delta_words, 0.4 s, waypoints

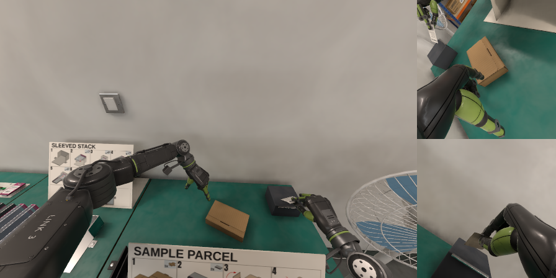R 328 470 342, -14 61 78, -8 -79 60, 0, tips 15 40 124, 17 50 125, 7 45 62, -10 43 56, -22 42 51. L -50 529 424, -9 99 5, -88 -10 46, 71, tips 15 12 123, 15 -106 123, 6 -43 74, -10 -40 66, -21 -39 60. Base. Camera 621, 0 51 86, 100 0 0

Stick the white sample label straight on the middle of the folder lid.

R left 94 down 5 away 3 tipnear 1 ccw 23 tipleft 6t504514494i502489496m500500500r500500500l500500500 L right 0 tipaway 0 open 1t500500500i500500500m500499500r500500500l500500500 B500500500
